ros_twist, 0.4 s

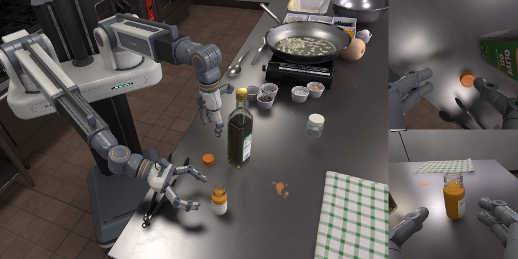R 711 222 968, 59 75 -30, 78 -62 -1, 72, tips 0 -45 145, 12 44 146, -12 44 146. L 517 353 1007, 6 2 -100, 100 3 6, 59, tips 0 39 145, 12 -38 147, -12 -38 147. Camera 1187 80 1664, -70 22 -68, 36 93 -7

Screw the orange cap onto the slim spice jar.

right_twist: {linear: {x: 0.000, y: -0.001, z: 0.000}, angular: {x: 0.00, y: 0.00, z: 0.00}}
right_gripper: {position: 0.072}
right_thumb: {thumb_x: 0.000, thumb_y: 0.000, thumb_z: 0.000}
right_index: {index_x: 0.000, index_y: 0.000, index_z: 0.000}
right_middle: {middle_x: 0.000, middle_y: 0.000, middle_z: 0.000}
left_twist: {linear: {x: 0.108, y: -0.079, z: -0.094}, angular: {x: -0.04, y: 0.12, z: 0.09}}
left_gripper: {position: 0.059}
left_thumb: {thumb_x: 0.000, thumb_y: 0.000, thumb_z: 0.000}
left_index: {index_x: 0.000, index_y: 0.000, index_z: 0.000}
left_middle: {middle_x: 0.000, middle_y: 0.000, middle_z: 0.000}
